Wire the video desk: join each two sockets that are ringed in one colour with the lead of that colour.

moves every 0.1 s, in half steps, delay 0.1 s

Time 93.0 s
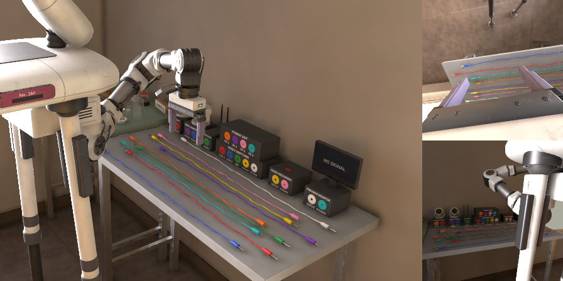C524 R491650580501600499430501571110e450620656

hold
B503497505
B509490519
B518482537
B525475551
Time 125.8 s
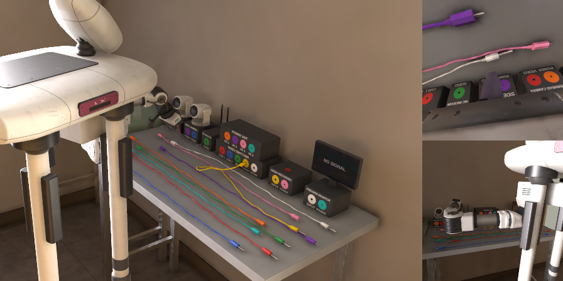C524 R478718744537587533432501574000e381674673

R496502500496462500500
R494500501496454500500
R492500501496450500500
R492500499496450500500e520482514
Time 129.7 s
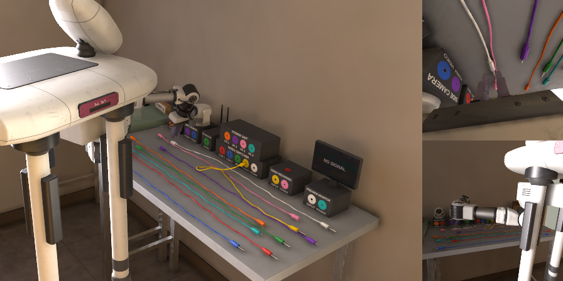C524 R472719741472593525432499427016e408667685

R500518498
R500518500e500504500
R500518500e500502500
R502518500
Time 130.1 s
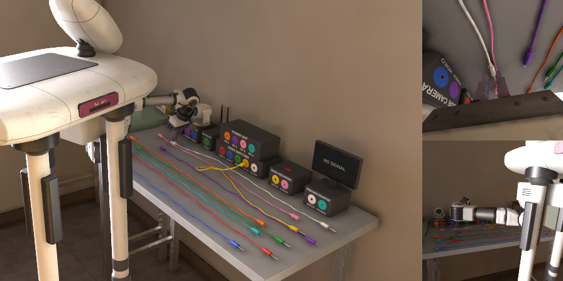C524 R473723741472593525432500426016e408668685

R500514500
R500508500
hold
hold
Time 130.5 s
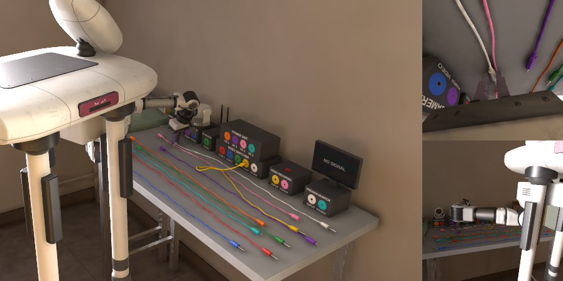C524 R473726741472593525432500426016e408670685

R500500500500500500484
hold
hold
hold
hold
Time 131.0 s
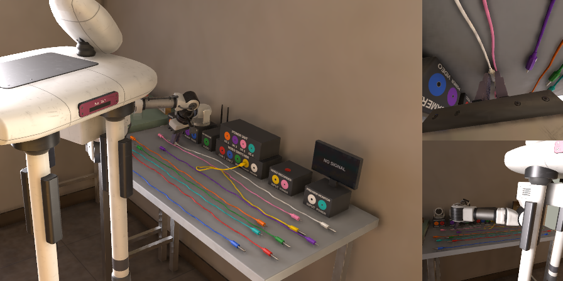C524 R473726741472593525432500426012e408670685

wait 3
R500480498500508500500
R501460494500518500500
R511444477500530500500
R527444457500540500500e481464494
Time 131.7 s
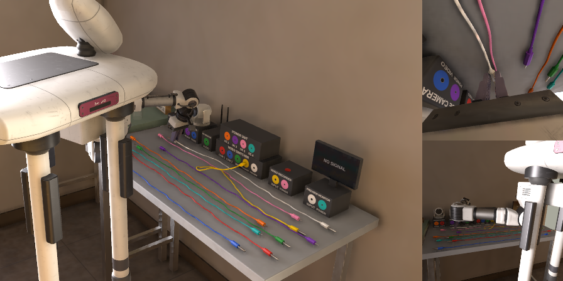C524 R473722741474593527428500431012e406668684

R547458434500544500500e487470495
R563476415498546500500e496486498
R570486408498546500500e510494503
R572492405498546500500e517496504
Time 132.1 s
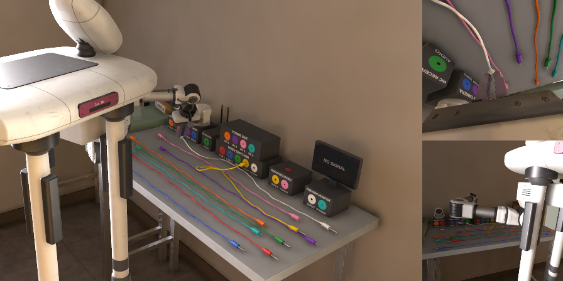C524 R482712727484592535410500457012e404662683

R572494405500546500500e523496506
R572494405500544498500e531498507
R574494405498544498500e537498508
R572494403498546500500e545496507
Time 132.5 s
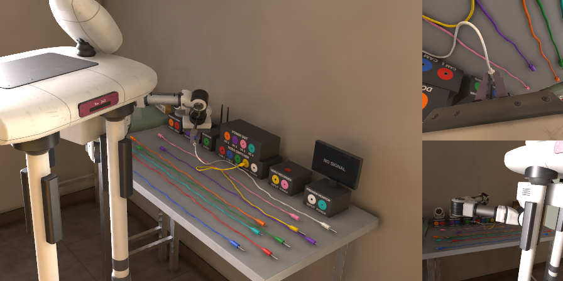C524 R498710707497592538400500490012e409661685

R572492403500546500500e551494506
R572492405500544500500e557500508
R572492405498544500500e565496505
R572496403498546500500e565498503
